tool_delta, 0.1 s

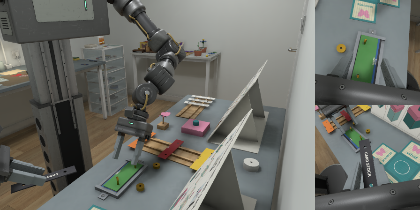R -286 344 446, 68 61 39, 50 0 -87, 27. L -113 417 619, -30 80 -53, -87 0 49, 61. Base. Camera 487, -1 37 93, 100 3 0

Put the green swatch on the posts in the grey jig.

R500500500500500500495 L498502462504500497477 B500500500
